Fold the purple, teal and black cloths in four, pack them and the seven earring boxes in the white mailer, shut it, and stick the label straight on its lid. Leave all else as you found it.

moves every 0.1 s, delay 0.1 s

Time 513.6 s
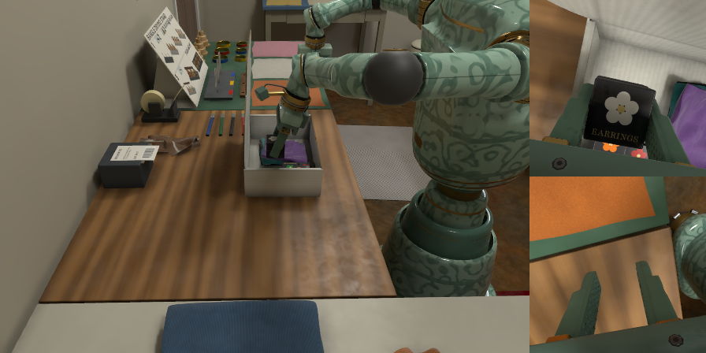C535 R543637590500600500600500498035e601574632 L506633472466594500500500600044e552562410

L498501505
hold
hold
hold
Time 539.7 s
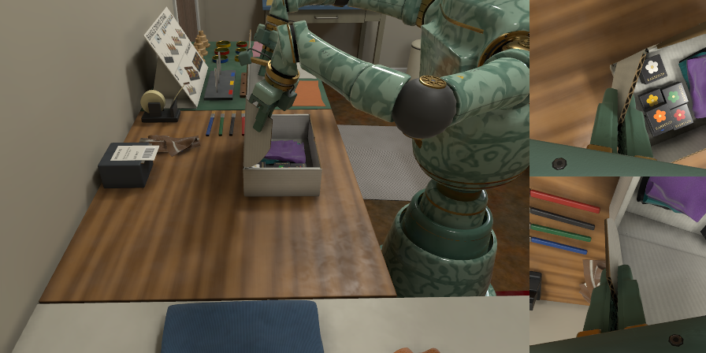C535 R498610539466592482553503415004e563565605 L497610458466592518554503584003e561568392

R503499496499515501500 L503499504501485500500
R503499495499516501500 L503499504500485500500
R502498495499516500500 L502499505500484500500
R502499495499516500500 L502500505501484500500
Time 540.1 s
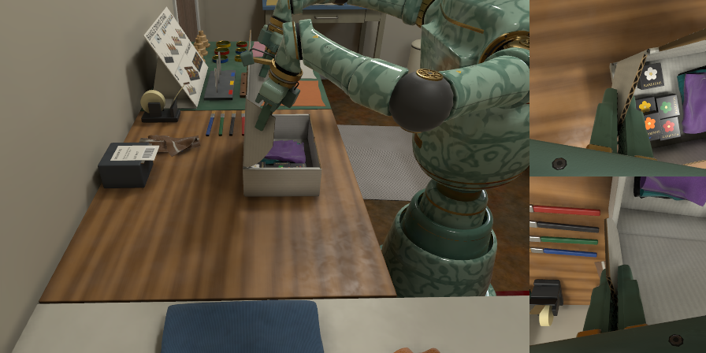C535 R499610537463592488534501406004e562562603 L498610460463592512535502593004e560565394

R502499495499516500500 L502499505501484501500
R502499495500515500500 L502499505501484501500
R501499496500514500500 L501499504501486500500
R500499496499513500500 L501499504500488500500
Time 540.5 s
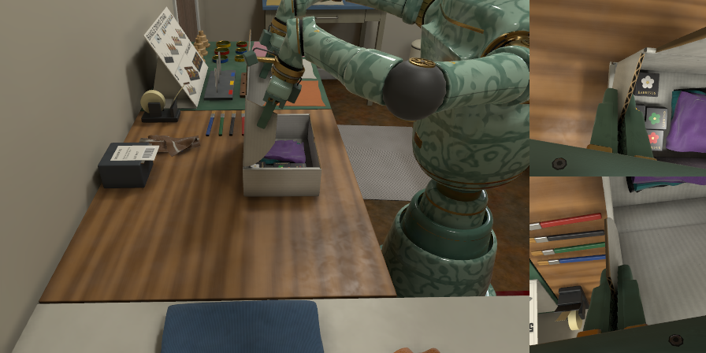C535 R500610535461592496511501401004e560559598 L499610462461592504512500599003e558562398

R500499497499511500500 L501499503500489500500
R501499498500509500500 L500499503500490500500
R501499498500506500500 L500499501500494500500
R501499499500504501500 L501499500500497500500
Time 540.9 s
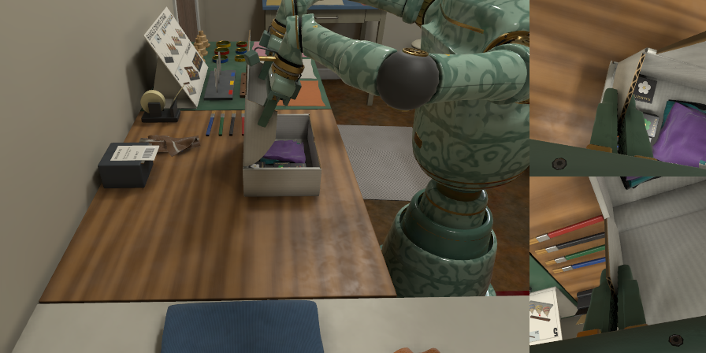C535 R499610534461592502494500400004e558557595 L499610464461592498495500600004e556560402

L501499500500498500500
hold
hold
R502499500500502501500 L502500500500498501500
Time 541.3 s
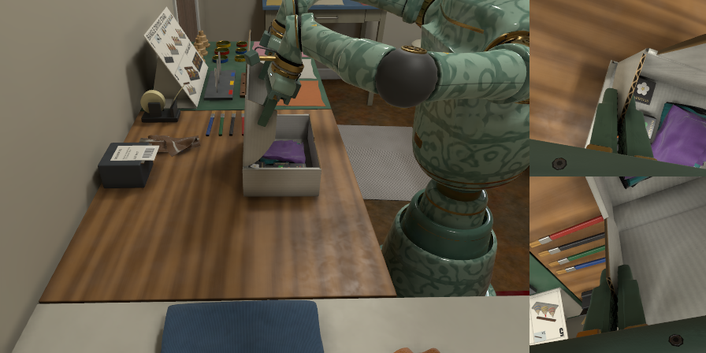C535 R500610533461592503491499400004e558556594 L499610464461592498492499600004e556560402

R503500499500503502500 L503500501500497503500
R505501499500503504500 L505501501499497505500
R507502499500503506500 L507502500499497506500
R509503500500502508500 L509503500500498507500
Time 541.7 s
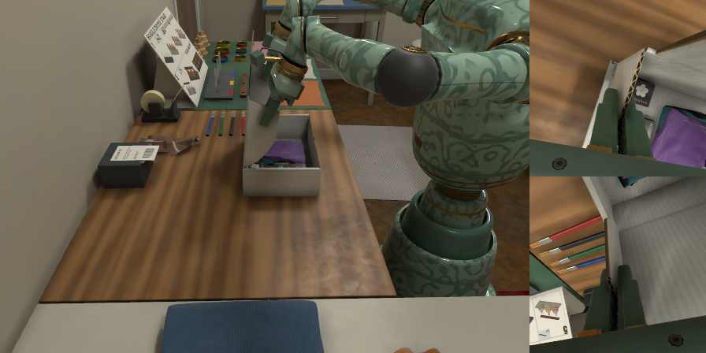C535 R501611533457590504488498401004e558556595 L500611464456590496489499599004e556559402

R510503500501501509500 L510504500500499509500
R511505500501501510500 L511505499500499510500
R511506500500500511500 L512506499499500510500
R511507501500500511500 L512507499499500511500
